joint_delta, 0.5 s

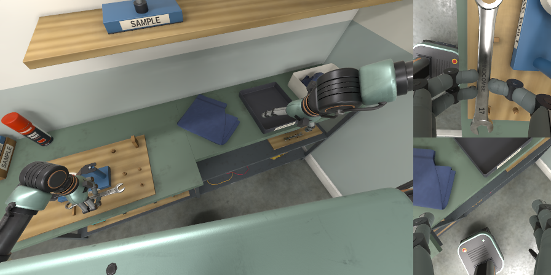R joints -20 126 141 -117 47 14, 418 -339 1128, 40 -12 -91, -43 -90 -7, 126, tips 0 -75 146, 12 74 147, -12 74 147. L joints -18 46 121 44 -94 -148, 333 370 924, 0 0 -100, 98 18 0, 11, tips 0 16 130, 12 -12 131, -12 -13 131. Torso joints 827. Base. Camera 120 -11 1574, 52 -9 -85, -17 -99 0

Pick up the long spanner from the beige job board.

R499503500499498503500 L534195438221447346489t500494497i500504498m500505498 B500500500
